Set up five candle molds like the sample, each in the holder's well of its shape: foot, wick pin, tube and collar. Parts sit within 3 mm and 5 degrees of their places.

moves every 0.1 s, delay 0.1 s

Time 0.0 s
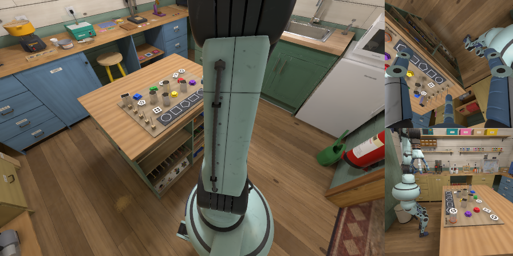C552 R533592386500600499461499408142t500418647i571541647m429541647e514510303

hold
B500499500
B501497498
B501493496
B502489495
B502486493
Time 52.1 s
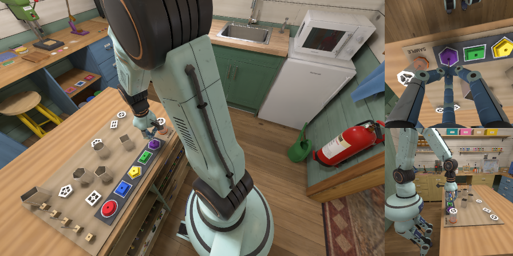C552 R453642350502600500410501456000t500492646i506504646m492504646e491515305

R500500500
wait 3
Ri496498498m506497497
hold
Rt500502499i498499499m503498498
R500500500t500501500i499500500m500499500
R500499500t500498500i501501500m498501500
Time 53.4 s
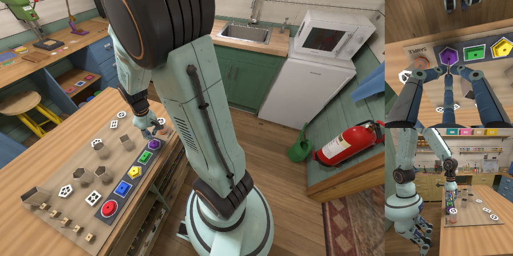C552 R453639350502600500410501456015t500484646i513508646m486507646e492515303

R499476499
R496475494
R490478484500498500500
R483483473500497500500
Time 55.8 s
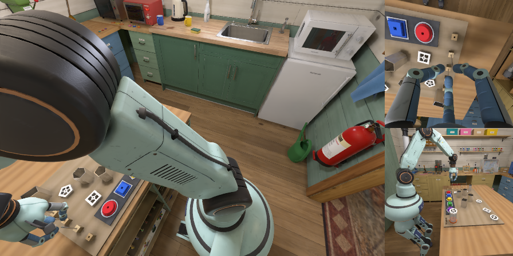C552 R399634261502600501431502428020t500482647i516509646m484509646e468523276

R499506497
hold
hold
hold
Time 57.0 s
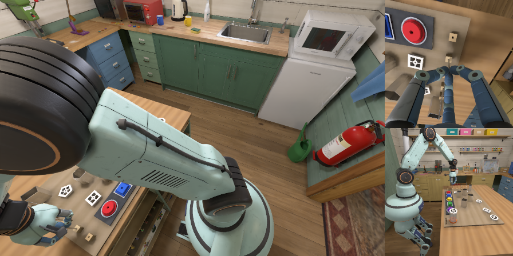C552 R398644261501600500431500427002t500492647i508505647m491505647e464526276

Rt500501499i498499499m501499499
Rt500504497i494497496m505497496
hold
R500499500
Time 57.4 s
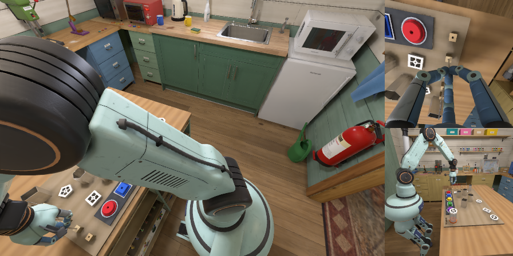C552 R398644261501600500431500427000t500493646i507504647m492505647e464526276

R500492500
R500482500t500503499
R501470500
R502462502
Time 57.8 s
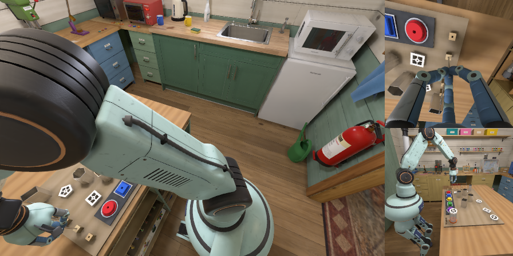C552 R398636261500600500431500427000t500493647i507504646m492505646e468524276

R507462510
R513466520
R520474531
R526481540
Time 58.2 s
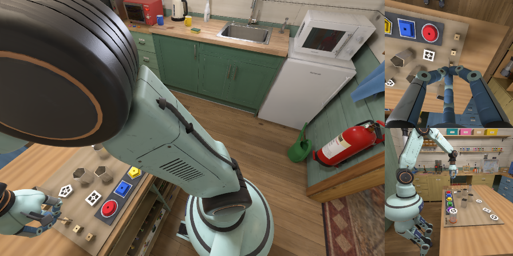C552 R402623267500600499431500427000t500493647i507504646m492505646e476519279

R529487545
R529492545
R529496546
R529498545
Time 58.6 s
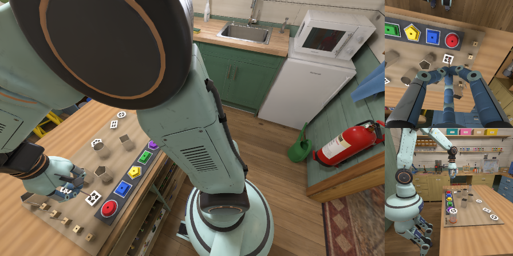C552 R415618286500600499431499427000t500493647i507504646m492505646e489513285

R530501545
R529504546
R529507547
R529509545
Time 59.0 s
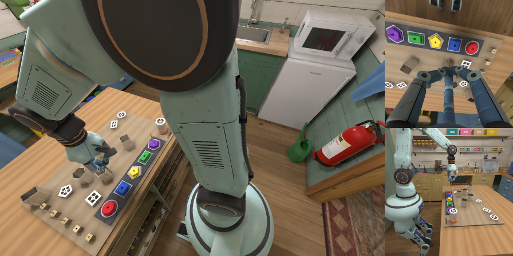C552 R429619308500600498431499427000t500493647i507504646m492505646e499510288

R529513545
R528517544
R524523539
R520527532
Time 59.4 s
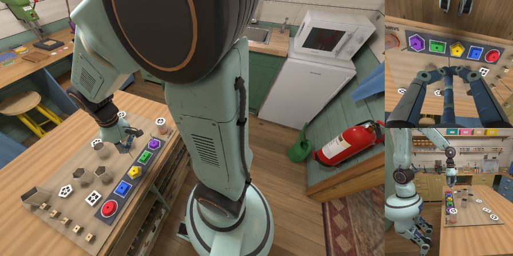C552 R440625324500600498431499427000t500493647i507504646m492505646e500510290

R513526520
R505520509
R502511503
hold
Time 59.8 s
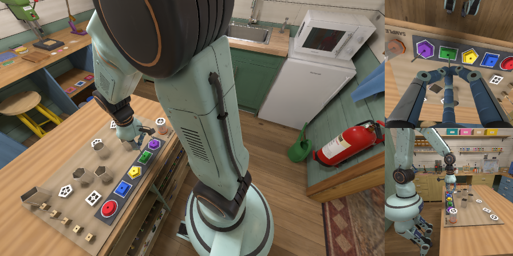C552 R445635332501600498431499427000t500493647i507504646m492505646e495512295

R500500500
hold
hold
R500502501501500500500
R501505501501500501500
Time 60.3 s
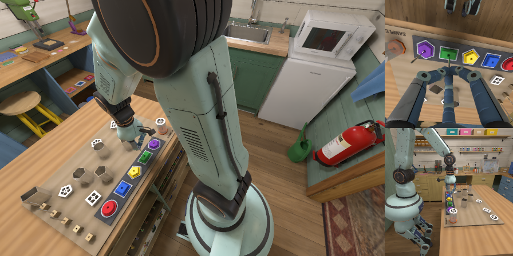C552 R445635332501600499431500427000t500493647i507504646m492505646e495512295

R501506501
R501505500
R500506500
R500506500
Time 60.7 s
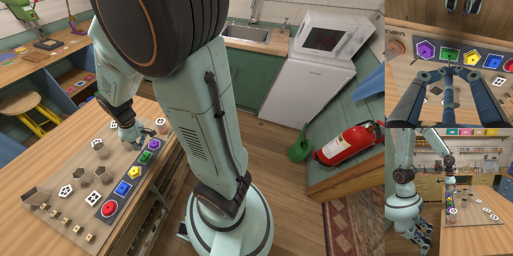C552 R445637332500600500431500427000t500493647i507504646m492505646e494512296

R500506500
R500505500
R500506500
R500506500
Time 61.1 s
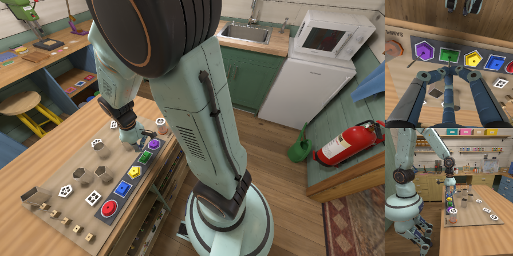C552 R445639332500600500431500427000t500493647i507504646m492505646e493513297

R500506500
R500504500
hold
Rt500504498i496498498m504498499
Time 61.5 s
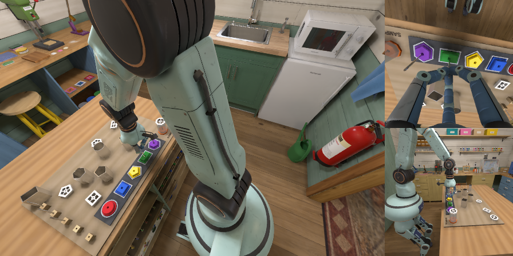C552 R445642332500600500431500427000t500493647i507504646m492504646e491514298

hold
Rm504498498
Rt500501499i498499499m502499499
R500500500t500499500i501500500m500500499
R500499500t500497500i502501500m498501500
Rt500495500i504502500m496502500
R500494500t500489500i508505500m491505500
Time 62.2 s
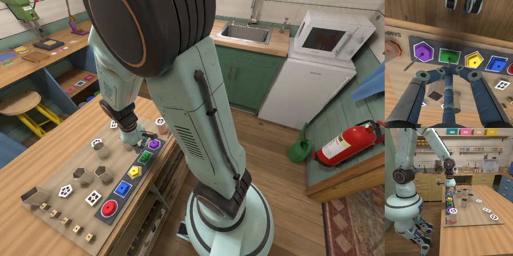C552 R445641332500600500431500427005t500491646i509505646m490506647e491514298

R500487500t500491500i507504500m494504500
R500479499i504503500m497502500
R499474498
R492474491
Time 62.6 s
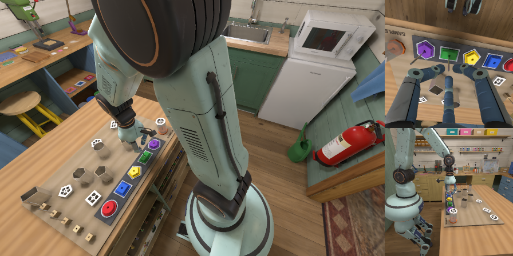C552 R445635332500600500431500427020t500482646i515509646m484509647e495512295

R482478481
R473484471
R467488465
R465493462500500500500
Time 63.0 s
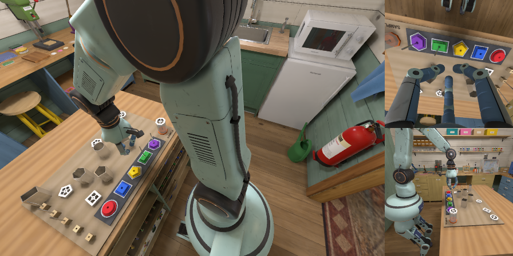C552 R436626323500600500431500427019t500482646i515509646m485509647e498510291

R464495460
R464497460
R464499460499500500500
R464501461
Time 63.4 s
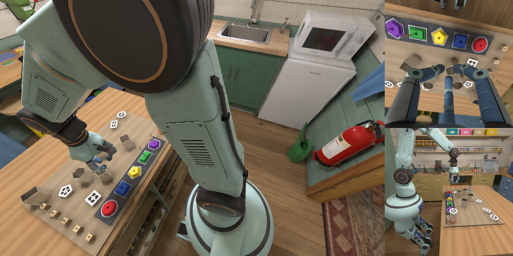C552 R419624304501600501431501428019t500482646i515509646m485509647e489513289

R464502460
R464504460
R464505461
R465507462
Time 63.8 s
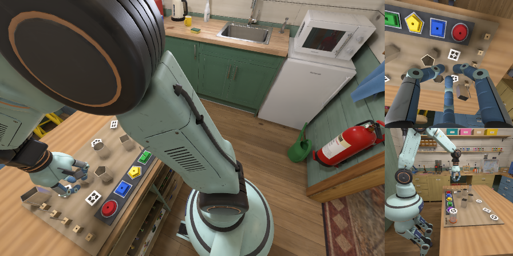C552 R405625289501600501431502427019t500482646i515509646m485509646e481516286

R464510461
R467514463
R469518466
R477519475500500500500
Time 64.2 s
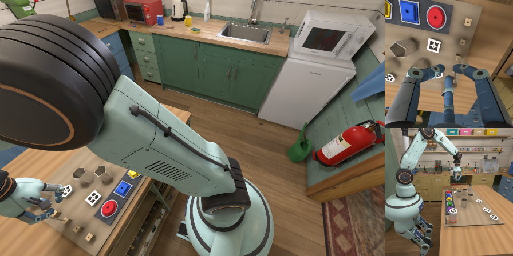C552 R389631271501600501431502427019t500482646i515509646m485509646e464526279

R487518487
R495512495
hold
hold
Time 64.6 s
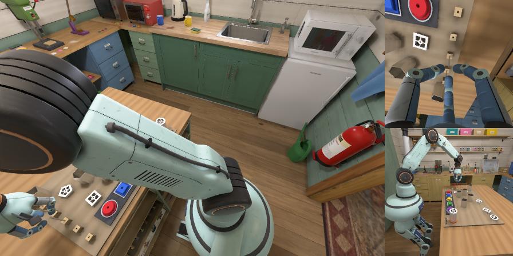C552 R385636267501600502431502427019t500482646i515509646m485509647e459530277

hold
R500502500t500501500i499499500m501500500
R500511501499500500500t500504500i496497500m504498500
R499519501
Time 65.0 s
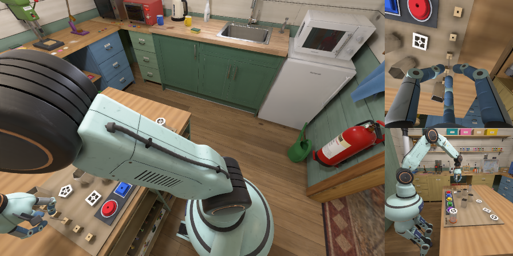C552 R385638267501600501431501427017t500483646i514508646m486509647e458531277

R499519501499500501500t500504500i496498500m504497500
R500514501t500504500i496498500m504497500
R500507500t500504500i496498500m504497500
Rt500504500i496497500m505498500
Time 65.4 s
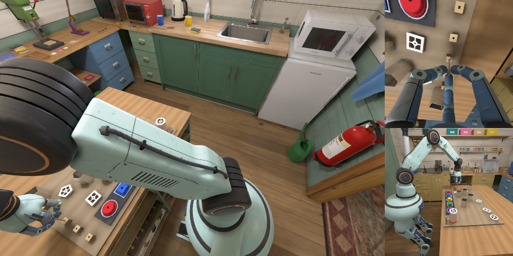C552 R385644267500600500431500428006t500488646i509506647m490505647e456533277

R500500500t500505500i496497500m505498500
Rt500504500i495497500m505497500
Rt500501499i498499498m502498498
Rt500503498i494497496m506496496
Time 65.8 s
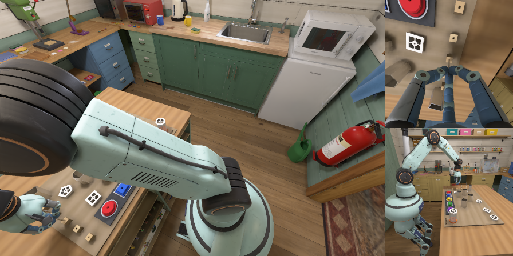C552 R385644267500600500431500427001t500491647i507504648m493504648e456533277

Rm505497496
R500499500i495498497m505498497
R500493500
R500484500
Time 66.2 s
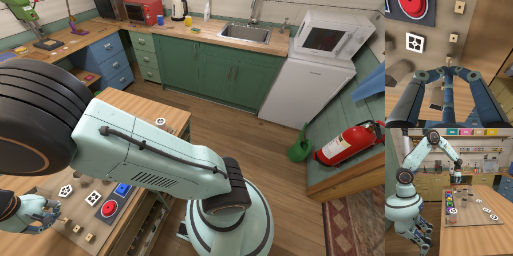C552 R385644267500600500431500427000t500491647i507504646m493504647e457533277

R500473500
R501466501
R506468505
R513475512
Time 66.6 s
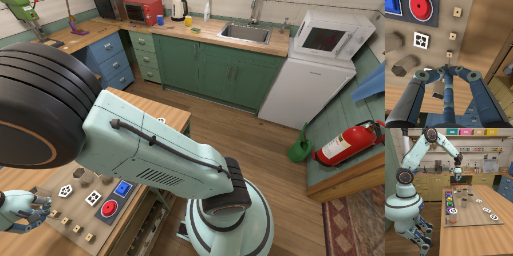C552 R385632267500600500431500427000t500491647i507504646m493504647e461529278

R524480522
R533485529i496497498
R537490533
R538494534
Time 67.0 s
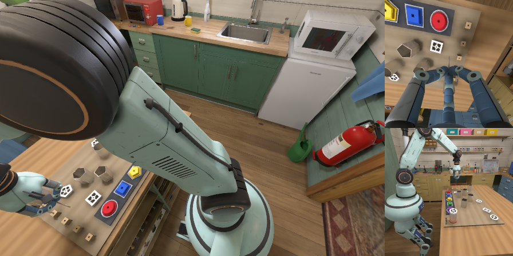C552 R399623279500600499431499428000t500491647i507504647m493504646e475519283

R539497536
R539500536
R538502535
R538505534
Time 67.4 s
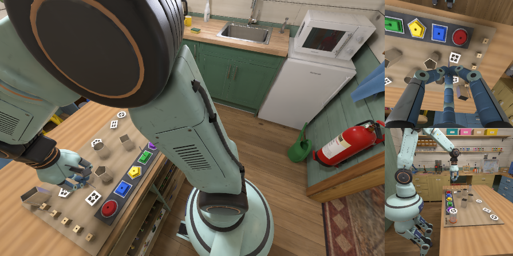C552 R414623293500600499431499427000t500491647i507504647m493504646e486514286

R539508535
R537511534
R534516531
R528520526
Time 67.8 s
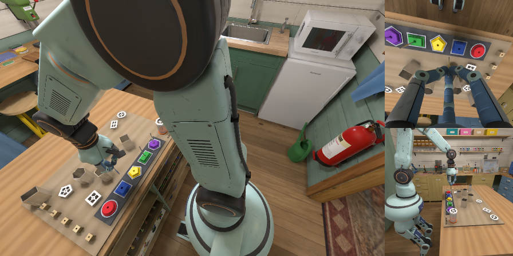C552 R430627308500600499431499427000t500491647i507504647m493504646e495511288

R518520517
R509516508
R503509503
hold
